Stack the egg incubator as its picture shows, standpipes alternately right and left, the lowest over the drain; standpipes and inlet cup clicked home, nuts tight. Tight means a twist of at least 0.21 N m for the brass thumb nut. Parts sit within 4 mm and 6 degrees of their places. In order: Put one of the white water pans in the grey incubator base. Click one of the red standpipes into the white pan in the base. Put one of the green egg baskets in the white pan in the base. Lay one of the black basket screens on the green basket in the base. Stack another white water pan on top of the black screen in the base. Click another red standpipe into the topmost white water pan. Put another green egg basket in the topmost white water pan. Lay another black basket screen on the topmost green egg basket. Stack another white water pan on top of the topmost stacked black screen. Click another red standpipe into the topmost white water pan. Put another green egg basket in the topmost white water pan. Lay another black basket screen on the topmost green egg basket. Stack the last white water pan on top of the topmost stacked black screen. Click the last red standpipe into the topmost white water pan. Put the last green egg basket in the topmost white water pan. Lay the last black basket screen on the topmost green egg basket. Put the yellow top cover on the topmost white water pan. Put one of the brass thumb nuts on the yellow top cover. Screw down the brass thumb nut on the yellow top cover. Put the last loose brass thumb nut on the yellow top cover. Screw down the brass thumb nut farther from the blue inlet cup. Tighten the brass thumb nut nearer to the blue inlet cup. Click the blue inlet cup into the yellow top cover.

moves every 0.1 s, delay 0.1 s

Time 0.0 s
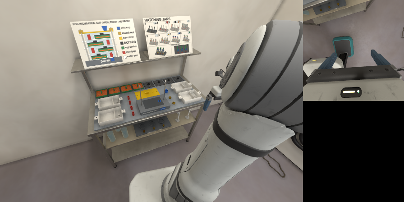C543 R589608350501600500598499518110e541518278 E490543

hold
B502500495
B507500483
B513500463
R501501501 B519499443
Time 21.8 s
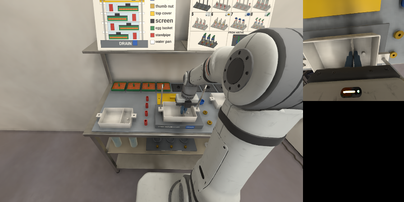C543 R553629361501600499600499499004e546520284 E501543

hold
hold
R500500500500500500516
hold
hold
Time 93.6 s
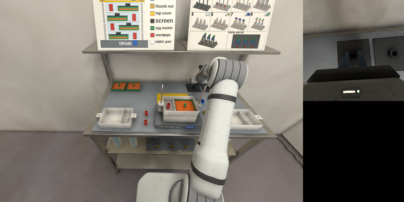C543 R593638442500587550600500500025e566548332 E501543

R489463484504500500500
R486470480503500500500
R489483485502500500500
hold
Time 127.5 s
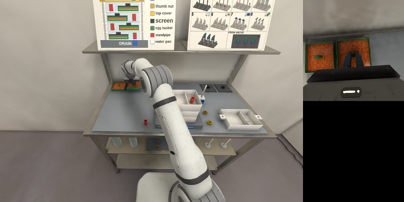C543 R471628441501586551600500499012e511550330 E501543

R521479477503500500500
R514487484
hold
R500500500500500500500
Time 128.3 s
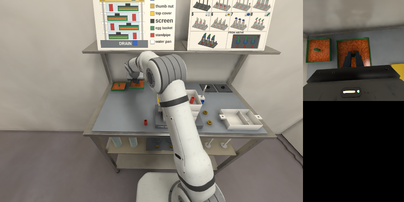C543 R478621434500584555600500499012e515542323 E501543

R511489488501500500500
R522480477502500500500
R531471469
R533471468
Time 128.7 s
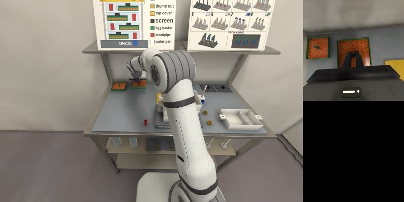C543 R485615427500583556600500500012e521534315 E501543

R534471470
R534469470
R535469471
R535469472498500500500
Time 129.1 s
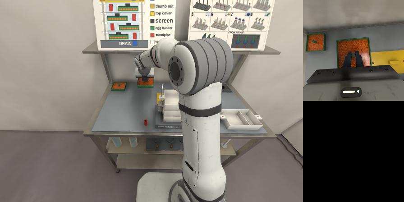C543 R497605416500583556600500500012e528527303 E501543

R536470472497500500500
R537471473497500500500
R539474472497500499500
R540476471497500499500
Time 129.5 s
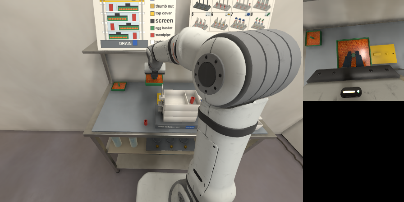C543 R514592403500585553600500500012e538520285 E501543

R539479469497500500500
R539481468497501500500
R538484465
R536487461498500500500
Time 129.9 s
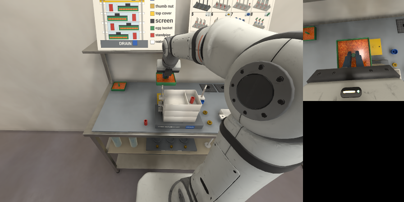C543 R530584390500586550600500499012e543518270 E501543

R529491456498500500500
R521495453
R509503452
R501511455
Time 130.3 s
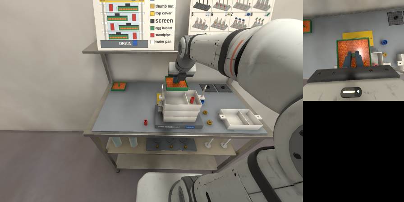C543 R539583371500587549600500499012e545518251 E501543

R497516468
R497517483
R498512494
R499506498500500500500
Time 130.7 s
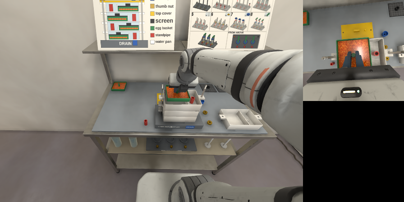C543 R538589362500587549600500499012e546519243 E501543

R499501499
hold
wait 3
R500503501
R500506501500500499500
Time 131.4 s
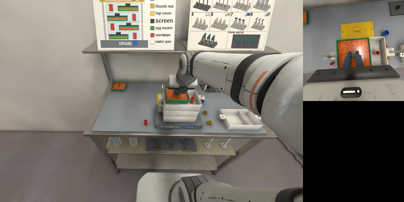C543 R538589362500587549600500499012e546519243 E501543

R500511501
R500513500
R500515500
R500516500
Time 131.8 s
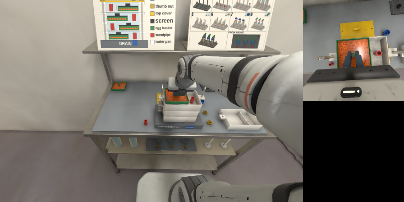C543 R538594362501587549600499499012e546519245 E501543

R500516500
R500515500
R500510499
R500505499
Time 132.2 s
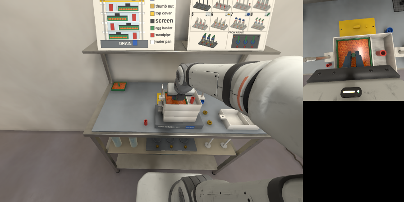C543 R538601363501587549600499500012e546519247 E501543

hold
hold
hold
R500500501500500500514
R500500500500500500512
